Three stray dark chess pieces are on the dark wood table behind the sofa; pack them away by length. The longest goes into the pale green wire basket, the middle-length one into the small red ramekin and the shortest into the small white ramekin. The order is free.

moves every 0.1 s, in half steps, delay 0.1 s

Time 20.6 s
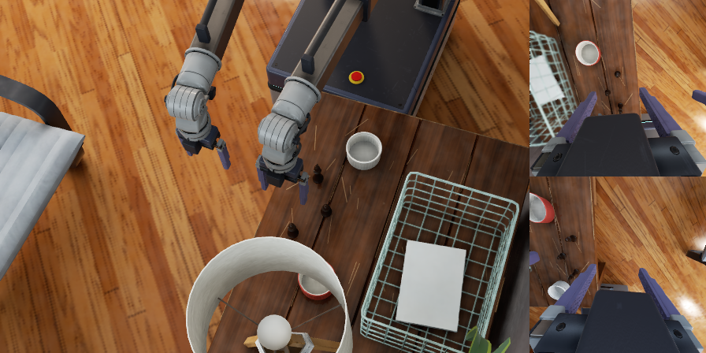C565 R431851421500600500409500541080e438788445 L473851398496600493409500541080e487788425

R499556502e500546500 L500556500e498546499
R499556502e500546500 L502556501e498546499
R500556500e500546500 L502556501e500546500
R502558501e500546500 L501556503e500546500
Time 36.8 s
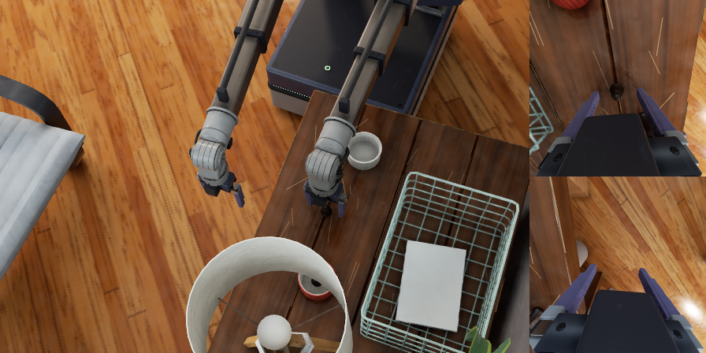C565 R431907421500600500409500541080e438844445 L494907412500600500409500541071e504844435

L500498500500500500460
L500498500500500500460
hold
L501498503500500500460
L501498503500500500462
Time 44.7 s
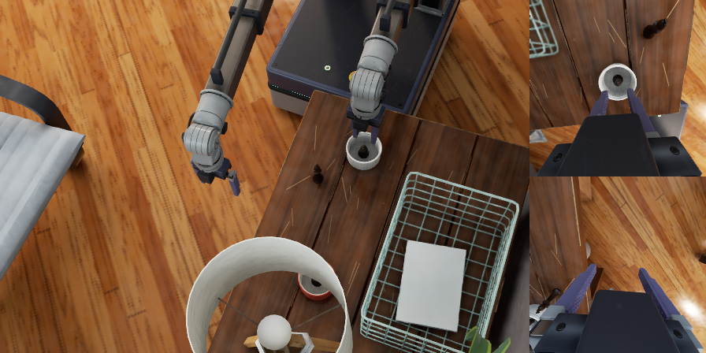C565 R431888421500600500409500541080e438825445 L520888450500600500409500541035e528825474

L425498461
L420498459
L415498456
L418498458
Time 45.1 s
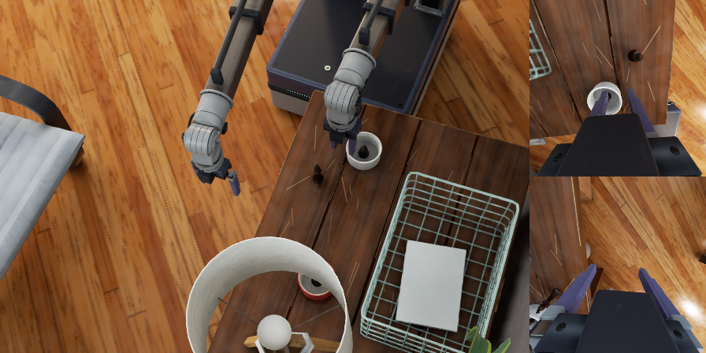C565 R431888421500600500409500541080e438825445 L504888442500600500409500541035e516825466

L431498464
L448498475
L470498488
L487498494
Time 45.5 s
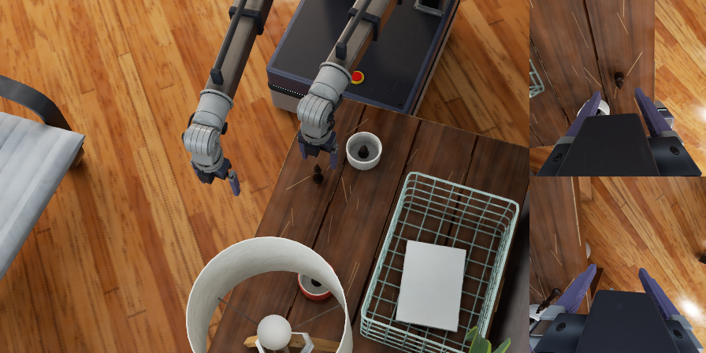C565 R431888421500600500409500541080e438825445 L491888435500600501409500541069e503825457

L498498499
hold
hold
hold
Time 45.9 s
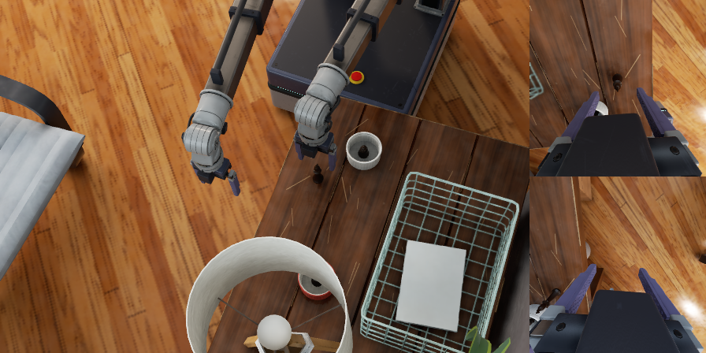C565 R431888421500600500409500541080e438825445 L490888435500600500409500541070e502825457

R502502501 L500502500
R502516501e502518501 L500516500e502518501
R500534500e500534500 L500534500e501534503
R500548500e500546500 L500548500e501546503
R499550502e500548500 L499552502e501548503
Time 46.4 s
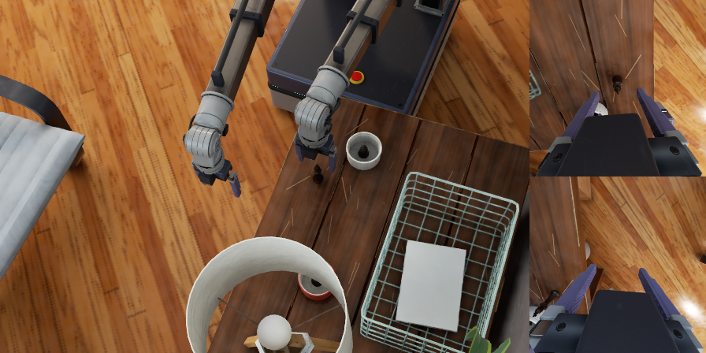C565 R431892421500600500409500541080e438829445 L490892435500600500409500541070e502829457

R501546503e499546502 L501546503e501546503
R500534500e500536500 L502534501e501536503
R500516500e500518500 L500516500e502518501
hold
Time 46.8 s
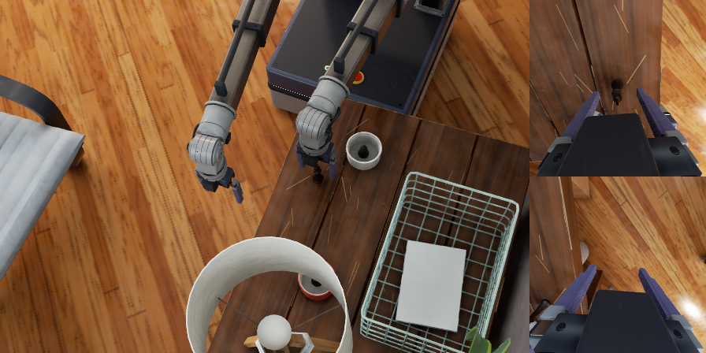C565 R431901421500600500409500541080e438839445 L490901435500600500409500541070e502839457

hold
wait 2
L502498501500500500460
L502498501500500500460
L500498500500500500460
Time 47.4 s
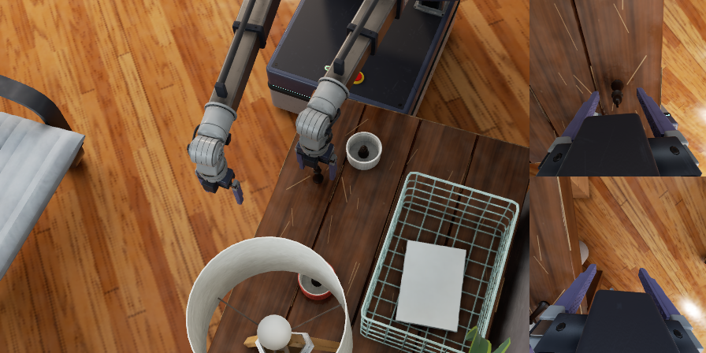C565 R431902421500600500409500541080e438839445 L490902435500600500409500541070e502839457

hold
L499498502500500500460
L501498503500500500462
hold
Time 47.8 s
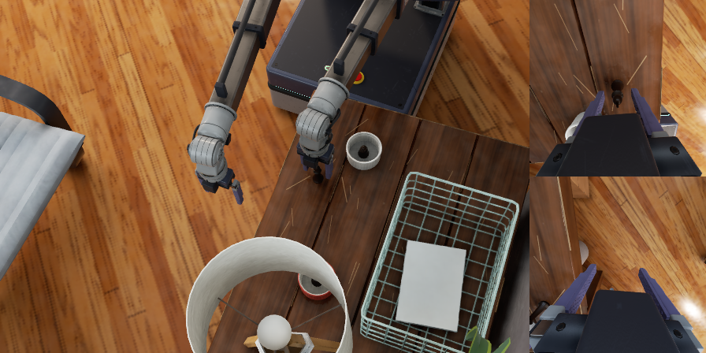C565 R431902421500600500409500541080e438839445 L490902435500600501409500541045e502839457

hold
hold
hold
hold
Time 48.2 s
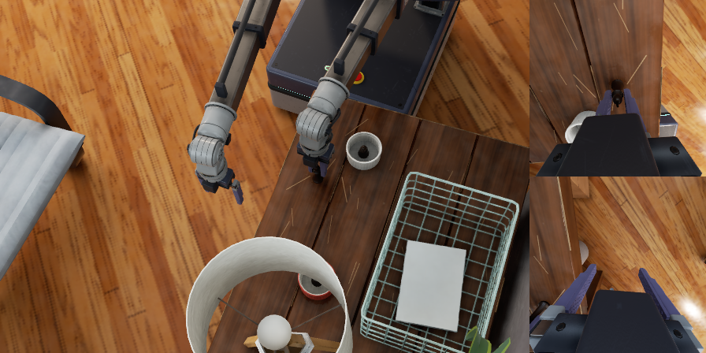C565 R431902421500600500409500541080e438839445 L490902435500600501409500541022e502839457

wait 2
L500498500497500501490
hold
L500498500500500500500
hold
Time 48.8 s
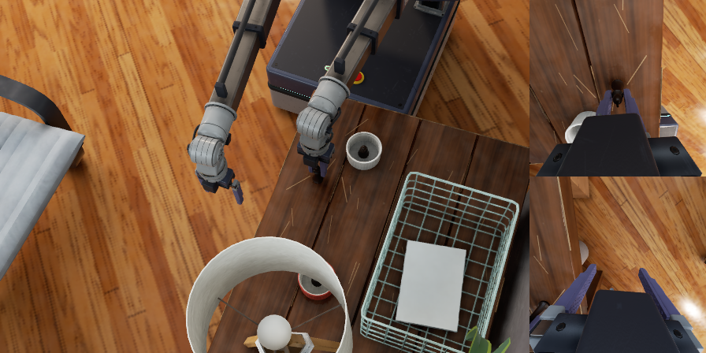C565 R431902421500600500409500541080e438839445 L490902435500600500409500541021e502839457

hold
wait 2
R500494500 L500494500
R500486500e500490500 L500486500e500490500
R502476501e500478500 L501476503e502478501
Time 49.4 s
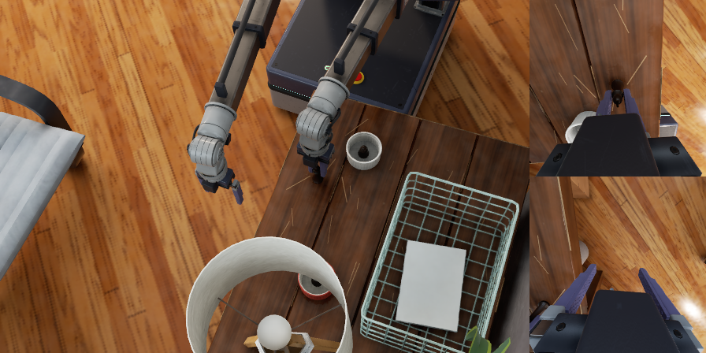C565 R431901421500600500409500541080e438839445 L490901435500600500409500541021e502839457

R501464503e502466501 L501464503e501466503
R501452503e500458500 L500452500e500458500
R500442500e500454500 L500442500e500454500
R500436500e500454500 L500436500e500454500
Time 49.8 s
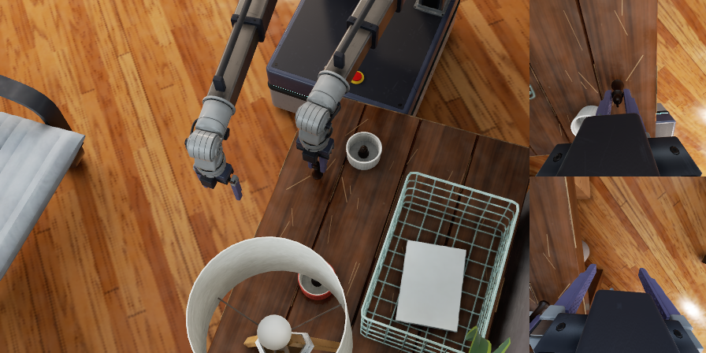C565 R431894421500600500409500541080e438832445 L490894435500600500409500541021e502832457

R500436500e500454500 L501436503e501454503
R499438502e500454500 L499438502e500454500
R499436502e500454500 L500436500e500454500
R500438500e500454500 L500438500e500454500
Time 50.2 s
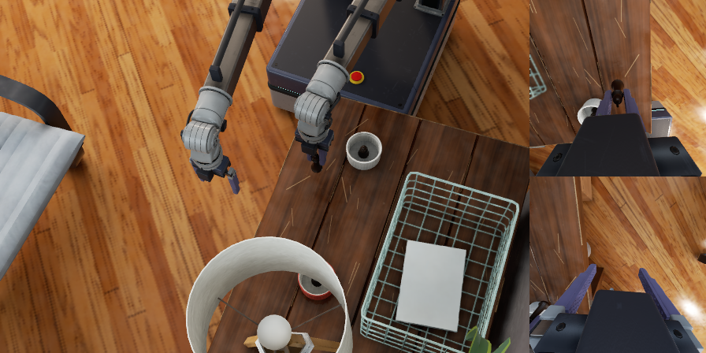C565 R431884421500600500409500541080e438822445 L490884435500600500409500541021e502822457

R502438501e500454500 L502438501e502454501
R502436501e500454500 L501436503e502454501
R502438501e500454500 L500438500e500454500
R500438500e500454500 L500438500e500454500
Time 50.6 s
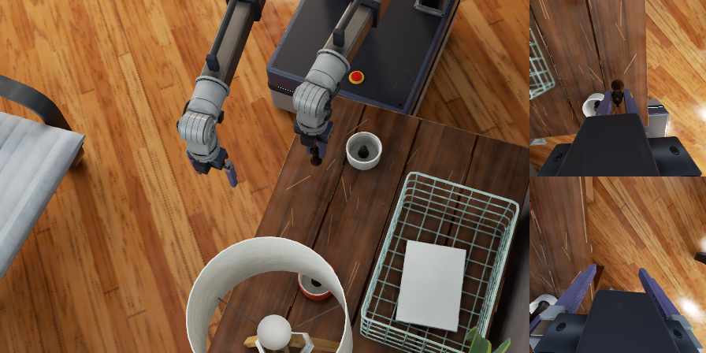C565 R431874421500600500409500541080e438812445 L490874435500600500409500541021e502812457

R499438502e500454500 L500438500e500454500
R499438502e499454502 L501438503e501454503
R499438502e500454500 L501438503e501454503
R500438500e500454500 L499438502e500454500
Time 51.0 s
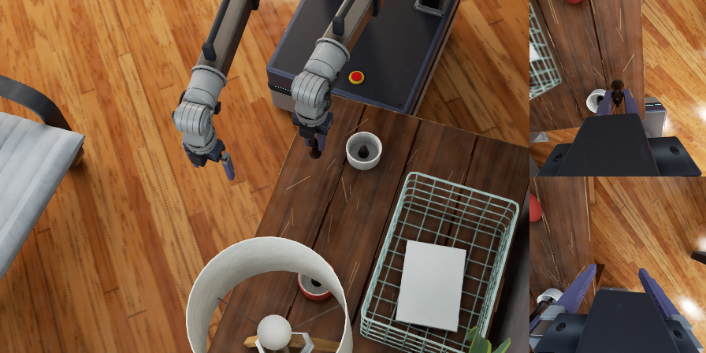C565 R431864421500600500409500541080e438802445 L490864435500600500409500541021e502802457

R500444500e500454500 L500444500e500454500
R502452501e500454500 L500452500e500454500
R502466501e502468501 L502466501e500468500
hold
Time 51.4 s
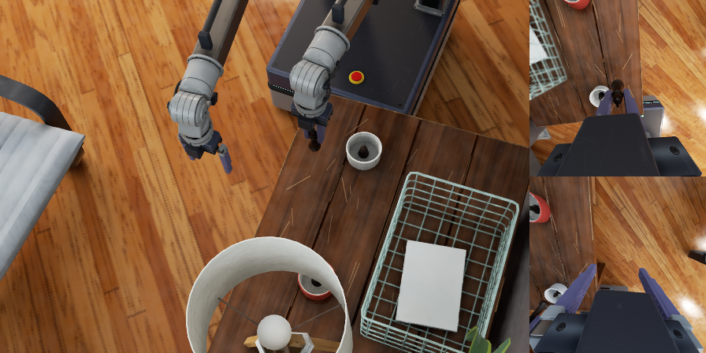C565 R431854421500600500409500541080e438792445 L490854435500600500409500541021e502792457

hold
hold
hold
R499496502 L523496476
L547496449
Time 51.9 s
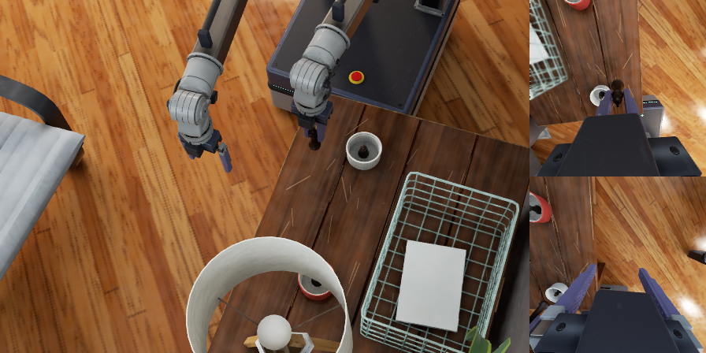C565 R431854421500600500409500541080e438791445 L490854435500600500409500541021e502791457

L564498429
L570498421
L573498418
L575498419
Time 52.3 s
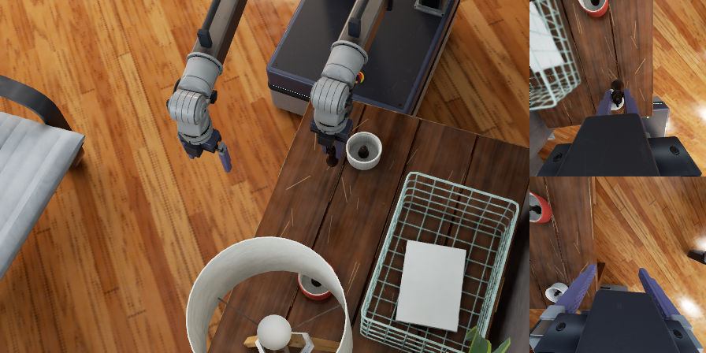C565 R431854421500600500409500541080e438791445 L502854421500600501409499541021e511791444

L576498417
L575498419
L575498419
L575498419
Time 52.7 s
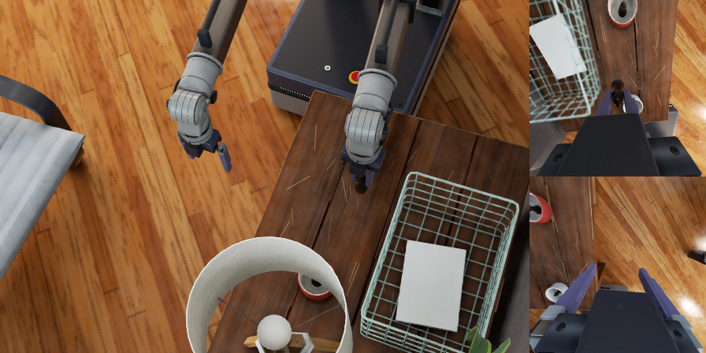C565 R431854421500600500409500541080e438791445 L517854404500600501409500541021e524791428

L573498418
L573498418
L572498420
L575498419
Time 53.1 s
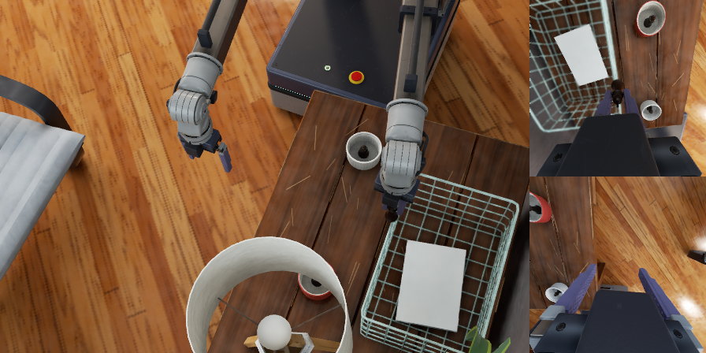C565 R431854421500600500409500541080e438791445 L533854387500600501409500541021e537791411

L574498420
L574498420
L561498434
L544496450
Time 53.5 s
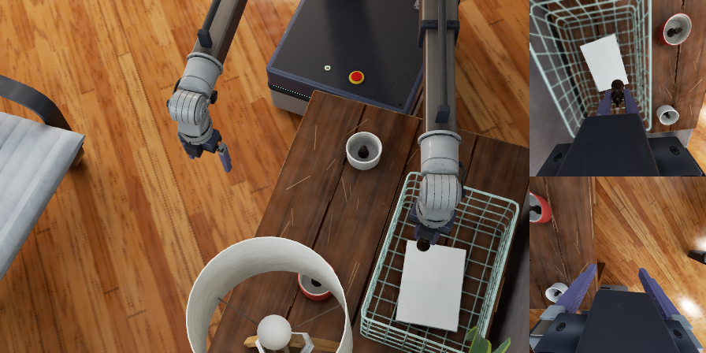C565 R431854421500600500409500541080e438791445 L548854370500600501409500541021e550791394

L524496474
hold
hold
hold
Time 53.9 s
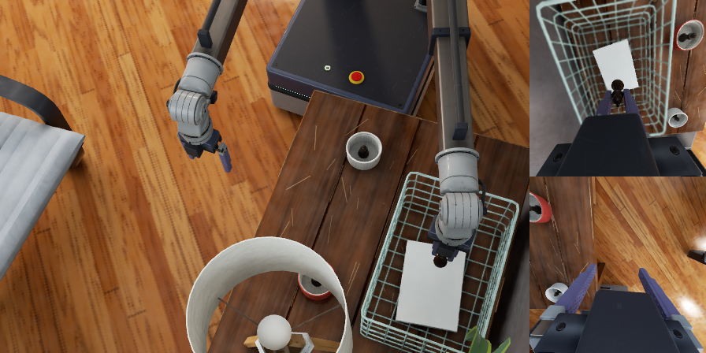C565 R431854421500600500409500541080e438791445 L555854362500600500409500541021e556791388

hold
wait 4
R501500503 L499500502
R501508503e500512500 L499508502e500512500
R499520502e500524500 L499520502e500524500
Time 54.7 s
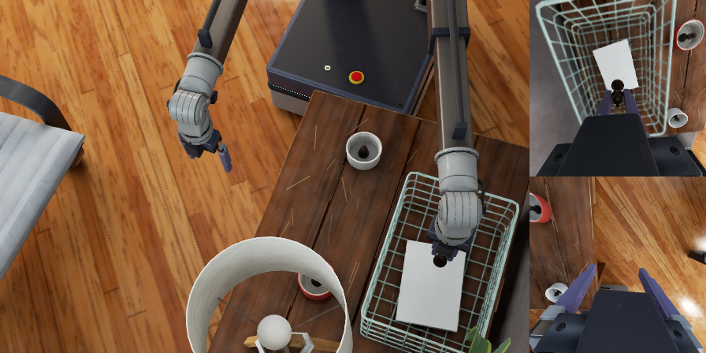C565 R431854421500600500409500541080e438791445 L555854363500600500409500541021e555791388

R500532500e500536500 L499532502e500536500
R500544500e500542500 L499544502e500542500
R499554502e500546500 L499554502e500546500
R499556502e499546502 L499556502e500546500
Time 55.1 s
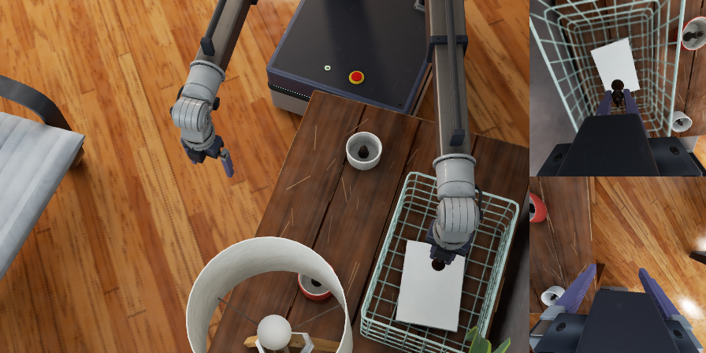C565 R431862421500600500409500541080e438797445 L554862363500600500409500541021e555797388

R499558502e500546500 L501556503e500546500
R501556503e500546500 L502554501e500546500
R501558503e500546500 L502556501e500546500
R499556502e500546500 L499556502e500546500
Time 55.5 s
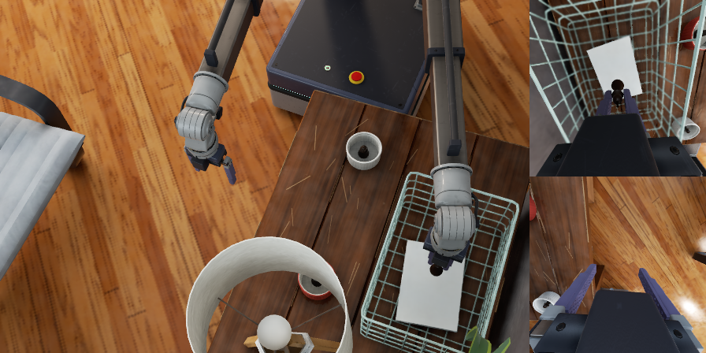C565 R431872421500600500409500541080e438808445 L555872363500600500409500541021e555808388

R500556500e500546500 L499554502e500546500
R500556500e500546500 L499556502e500546500
R499556502e500546500 L500556500e500546500
R499556502e500546500 L499556502e500546500
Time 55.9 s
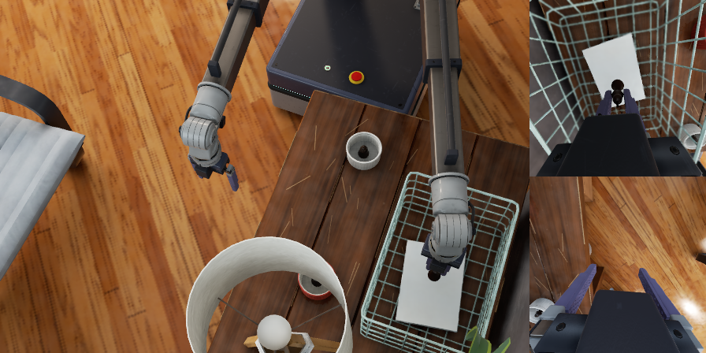C565 R431882421500600500409500541080e438818445 L554882363500600500409500541021e555818388

R499556502e500546500 L499556502e500546500
R502556501e500546500 L499554502e500546500
R501556503e502546501 L500554500e500546500
R499550502e500546500 L500548500e500546500
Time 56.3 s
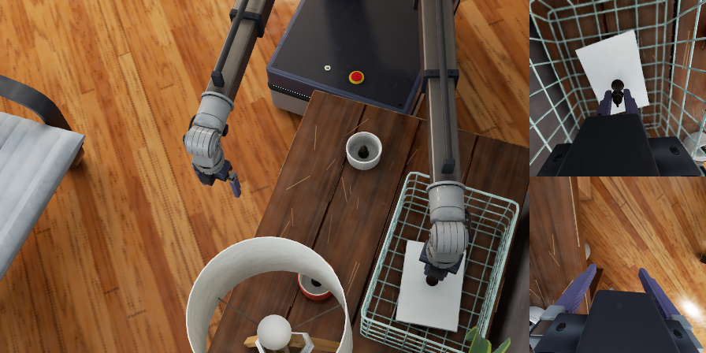C565 R431892421500600500409500541080e438828445 L554892363500600500409500541021e555828388

R499540502e500542500 L501538503e502542501
R500524500e500526500 L501522503e502526501
hold
hold
